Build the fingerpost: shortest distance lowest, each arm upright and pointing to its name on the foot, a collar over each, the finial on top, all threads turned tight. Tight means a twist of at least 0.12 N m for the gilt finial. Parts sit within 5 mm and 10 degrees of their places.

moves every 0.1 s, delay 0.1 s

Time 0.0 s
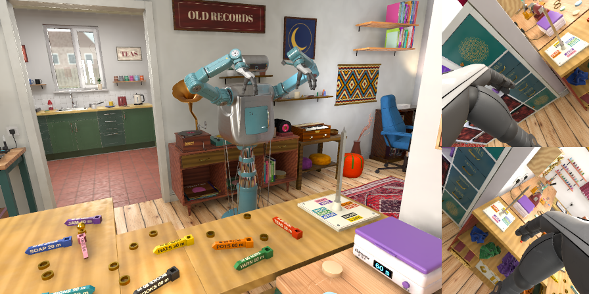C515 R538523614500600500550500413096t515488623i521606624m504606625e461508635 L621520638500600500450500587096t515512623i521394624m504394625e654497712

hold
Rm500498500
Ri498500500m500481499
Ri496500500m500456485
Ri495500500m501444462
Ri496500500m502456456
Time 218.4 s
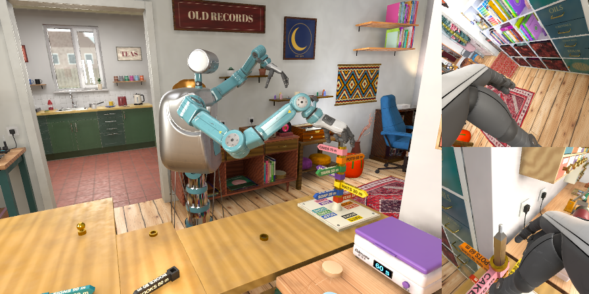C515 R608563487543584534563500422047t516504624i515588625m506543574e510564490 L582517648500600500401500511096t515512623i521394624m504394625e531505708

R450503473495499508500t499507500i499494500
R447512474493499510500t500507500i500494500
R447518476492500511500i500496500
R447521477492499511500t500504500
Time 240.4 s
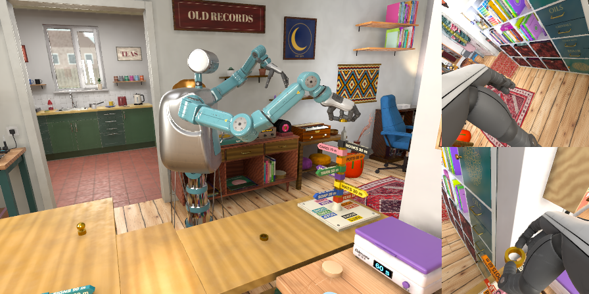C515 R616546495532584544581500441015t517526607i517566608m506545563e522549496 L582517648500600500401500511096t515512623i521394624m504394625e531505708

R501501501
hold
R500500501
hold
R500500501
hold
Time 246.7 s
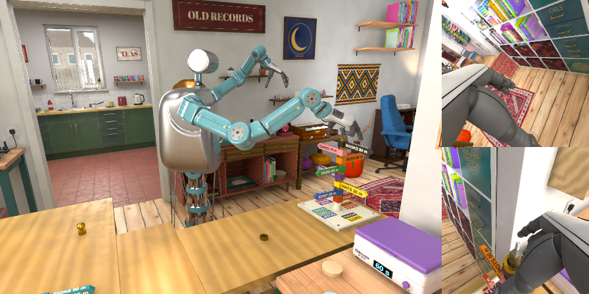C515 R617560494532584544581500441072t515487623i515605624m506543574e519557495 L582517648500600500401500511096t515512623i521394624m504394625e531505708

R492492490t500513502i500488502
R484485481t500517502i500483502
R477480473499499502500t500515501i500485501
R471479467494497505500t500512500i500489500
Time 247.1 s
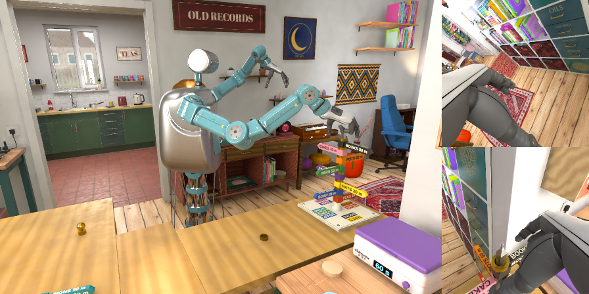C515 R611554486531585543581500441049t515503625i515589626m506543574e516554491 L582517648500600500401500511096t515512623i521394624m504394625e531505708

R468484467489495509500t500511500i500490500
R470492472484494512500t500503500i500499500
R475500478480493514500t500507500i500495500m500500499
R482507487478493514500t500503500m499500500
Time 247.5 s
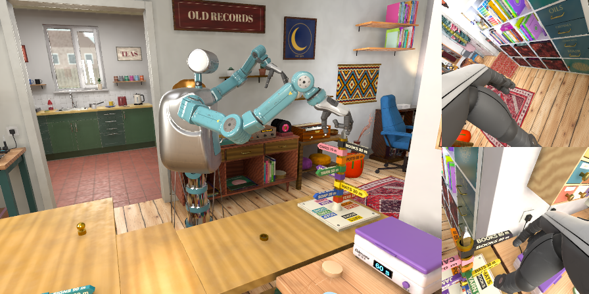C515 R598551473515596524586500449037t515511625i515583626m506543574e512547486 L582517648500600500401500511096t515512623i521394624m504394625e531505708

R490511495479494514500m500500501
R496512500481495512500t500499500i500499500m500500501
R501510503483495510500t500505499i500494499m500500499
R502507504488496507500t500501500i500498500m500500499
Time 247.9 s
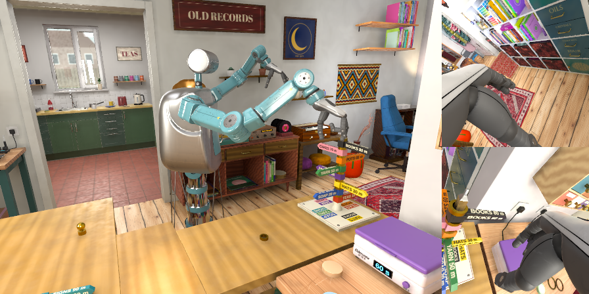C515 R595555471498600496590500456032t515514625i516578626m506543575e513546486 L582517648500600500401500511096t515512623i521394624m504394625e531505708

R502504503493498504500t500503500i500496500
R501502502496499502500t500499500i500502500m500500501
hold
hold
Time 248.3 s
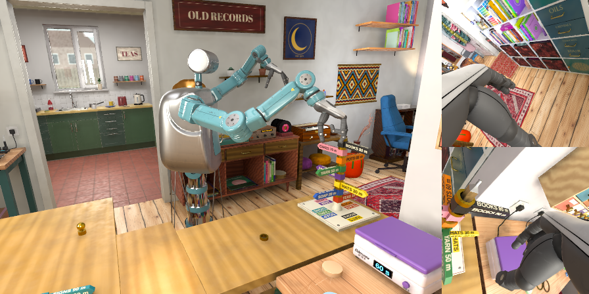C515 R595556471494599488591500458030t515516624i516577625m506543574e514546487 L582517648500600500401500511096t515512623i521394624m504394625e531505708

hold
hold
B500499495
B500496487
B501493477
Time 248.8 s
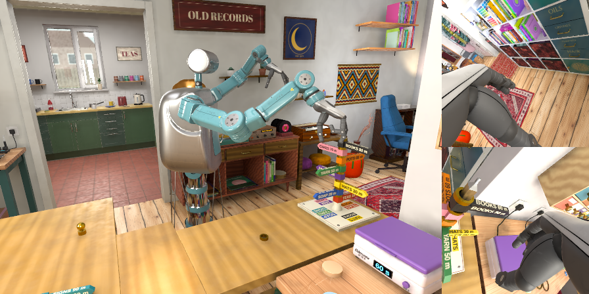C515 R593556469494599488590500456030t515515624i516578625m506543575e512546485 L583517645500600500401500513096t515512623i521394624m504394625e532505706

B502491468
R500501498 B502489460
B502487452
B501484444
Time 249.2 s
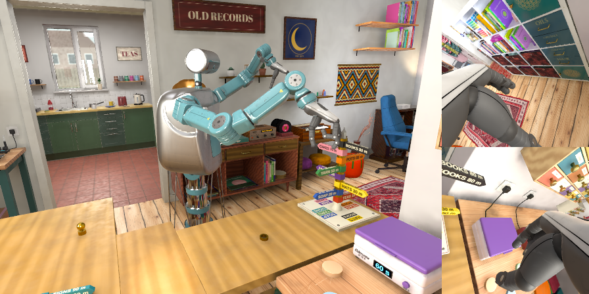C515 R576556448493599489584500446030t515515624i516578625m506543575e497546475 L587517625500600500403500525096t515512623i521394624m504394625e544505692

B501482438
B502481433
B503480428
B502479425
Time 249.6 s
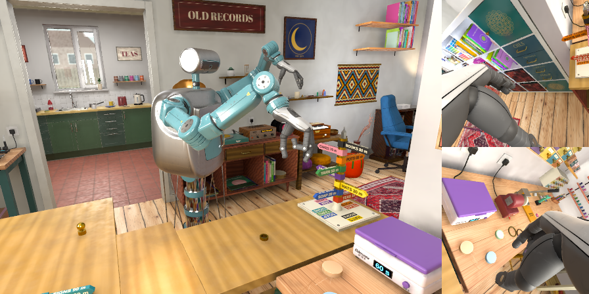C515 R541557419491599491571500430030t515515624i516578625m506543575e469546462 L588517590500600500410500544096t515512623i521394624m504394625e560505664

B502479422
B502478421
B502478421
B502478422
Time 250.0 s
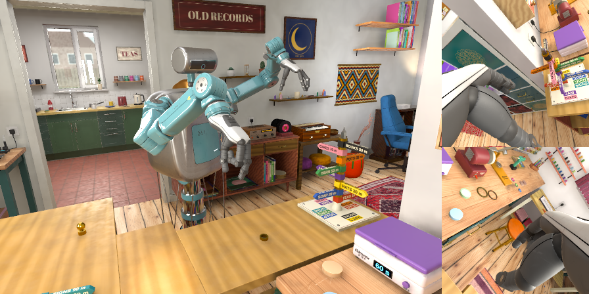C515 R493557395489599493552500415030t515515624i516578625m506543575e434546454 L580517549500600500424500565096t515512623i521394624m504394625e571505628

B502479423
B502480426
B502481431
B502482436
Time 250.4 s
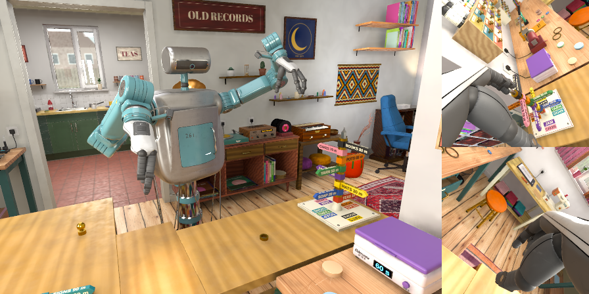C515 R444557384488599496531500405030t515515624i516578625m506543575e400546454 L564517514500600500440500580096t515512623i521394624m504394625e573505593

B502483442
B502486449
B501488456
B501490464
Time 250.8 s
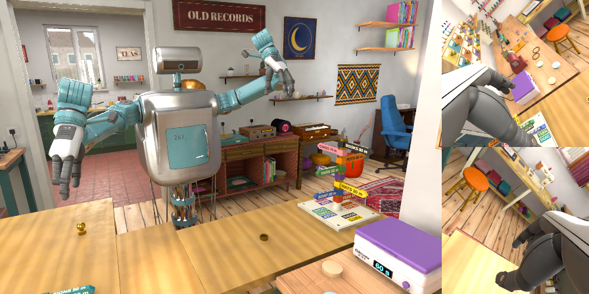C515 R408557383487599498515500401030t515515624i516578625m506543575e376546459 L548517492500600500454500589096t515512623i521394624m504394625e569505568

B501493473
B501495483
B501498492
hold
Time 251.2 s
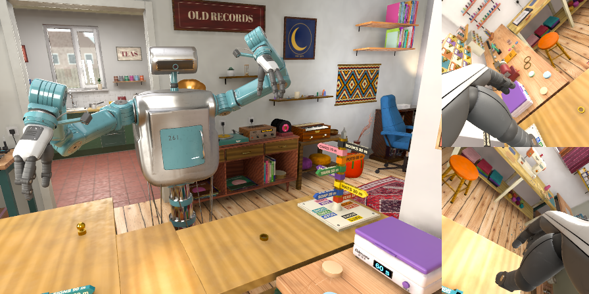C515 R395557384487599499509500400030t515515624i516578625m506543575e368546462 L541517484500600500460500591096t515512623i521394624m504394625e567505559

hold
hold
hold
R498508500500499502500
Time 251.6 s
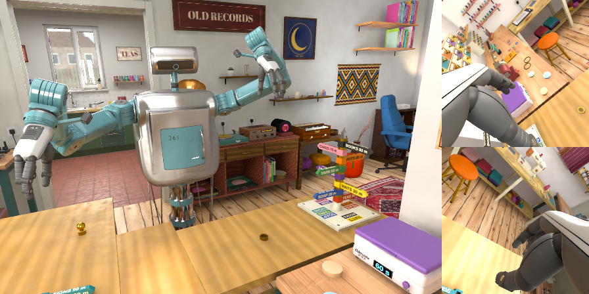C515 R395557384487599499509500400030t515515624i516578625m506543575e368546462 L541517485500600500459500591096t515512623i521394624m504394625e567505559

R497517502500499505500
R494532503499498510500
R491545504499497514500
R489555505499496516500
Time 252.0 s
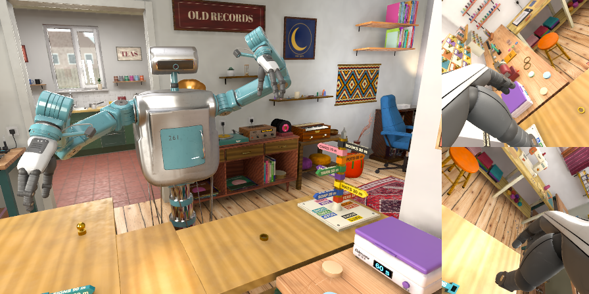C515 R392569385474596497512500401030t515515624i516578625m506543575e364552465 L541517484500600500459500591096t515512623i521394624m504394625e567505559

R488560506498495517500
R488561507498495518500
R488561507498496518500
R488561506497496518500
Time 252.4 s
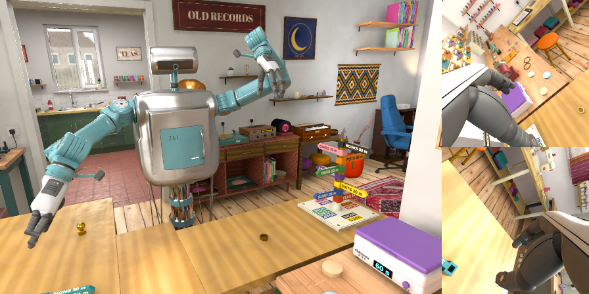C515 R386595387450586491519500402030t515515624i516578625m506543575e359563471 L541517484500600500459500591096t515512623i521394624m504394625e567505559

R488561506497495518500e497519512
R489556506497496516500
R490549505497497514500
R493536504498497510500
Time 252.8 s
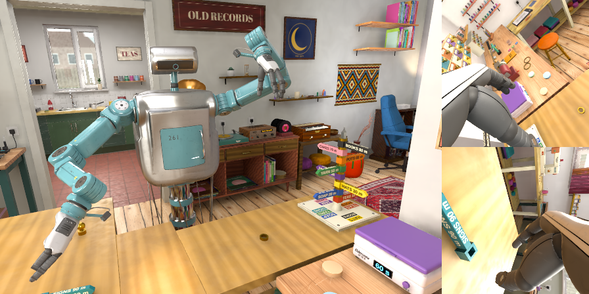C515 R380618389432571483525500403030t515515624i516578625m506543575e360571475 L541517484500600500459500591096t515512623i521394624m504394625e567505559

R496522503499498506500
R497509501
hold
R500500500
